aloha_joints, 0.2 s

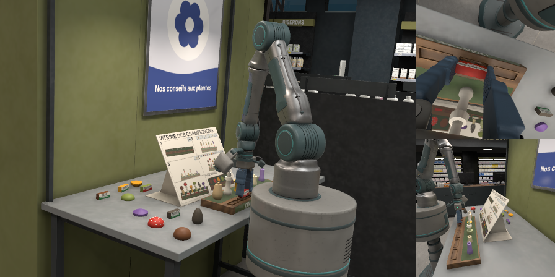R joints 35 27 143 13 11 -42, 296 -175 61, 1 5 -100, 11 99 5, 55. Torso joints 263. Base. Camera -337 1403 569, 44 -88 -17, -89 -46 7
[0.617, 0.470, 2.504, 0.232, 0.192, -0.731, 0.61, 0.263, 0.000, 0.000, 0.000]

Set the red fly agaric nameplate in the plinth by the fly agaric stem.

[0.619, 0.489, 2.502, 0.259, 0.173, -0.761, 0.50, 0.263, 0.000, 0.000, 0.000]
